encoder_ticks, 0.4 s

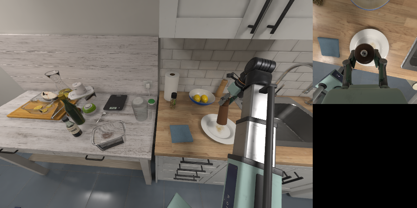R joints -20 120 108 113 9 -111 -28, 625 247 206, 8 18 -98, 79 -61 -5, 45. Torso joints 513. Base. Camera 16 227 600, 55 51 -66, 68 -73 0
1817,3408,108,113,2148,784,1725,45,513,0,0,2048

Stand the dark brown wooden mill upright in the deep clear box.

1719,3445,79,84,2197,800,1755,36,513,0,0,2048
